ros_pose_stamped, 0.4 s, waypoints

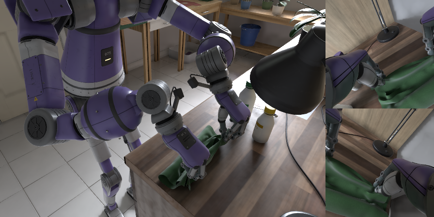R 536 -99 217, 0 7 -100, 100 2 0, 0, tips 15 39 125, 24 49 125, 5 50 125, -10 43 56. L 536 64 228, 0 -7 -100, -100 -2 0, 0, tips 15 -37 125, 24 -48 125, 6 -49 126, -10 -43 56. Base. Camera 730 -407 675, -56 58 -59, 71 70 0
right_pose: {position: {x: 0.5357, y: -0.0985, z: 0.2174}, orientation: {x: -0.701, y: -0.712, z: -0.026, w: 0.024}}
right_gripper: {position: 0.0000}
right_thumb: {thumb_x: 0.0145, thumb_y: 0.0389, thumb_z: 0.1247}
right_index: {index_x: 0.0242, index_y: 0.0487, index_z: 0.1252}
right_middle: {middle_x: 0.0054, middle_y: 0.0501, middle_z: 0.1248}
right_ring: {ring_x: -0.0099, ring_y: 0.0428, ring_z: 0.0557}
left_pose: {position: {x: 0.5356, y: 0.0640, z: 0.2282}, orientation: {x: 0.713, y: -0.700, z: 0.024, w: 0.025}}
left_gripper: {position: 0.0000}
left_thumb: {thumb_x: 0.0149, thumb_y: -0.0373, thumb_z: 0.1254}
left_index: {index_x: 0.0235, index_y: -0.0485, index_z: 0.1251}
left_middle: {middle_x: 0.0060, middle_y: -0.0489, middle_z: 0.1258}
left_ring: {ring_x: -0.0099, ring_y: -0.0429, ring_z: 0.0555}
base: {forward: 0.0000, left: 0.0000, turn_left: 0.000}

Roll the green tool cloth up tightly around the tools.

right_pose: {position: {x: 0.5042, y: -0.0974, z: 0.2383}, orientation: {x: -0.701, y: -0.712, z: -0.032, w: 0.019}}
right_thumb: {thumb_x: 0.0160, thumb_y: 0.0527, thumb_z: 0.1201}
right_index: {index_x: 0.0215, index_y: 0.0414, index_z: 0.1221}
right_middle: {middle_x: 0.0052, middle_y: 0.0453, middle_z: 0.1223}
right_ring: {ring_x: -0.0099, ring_y: 0.0427, ring_z: 0.0557}
left_pose: {position: {x: 0.4896, y: 0.0620, z: 0.2596}, orientation: {x: 0.712, y: -0.701, z: 0.024, w: 0.023}}
left_gripper: {position: 0.0004}
left_thumb: {thumb_x: 0.0162, thumb_y: -0.0530, thumb_z: 0.1204}
left_index: {index_x: 0.0217, index_y: -0.0425, index_z: 0.1234}
left_middle: {middle_x: 0.0056, middle_y: -0.0425, middle_z: 0.1223}
left_ring: {ring_x: -0.0099, ring_y: -0.0426, ring_z: 0.0557}
base: {forward: 0.0001, left: -0.0001, turn_left: 0.000}
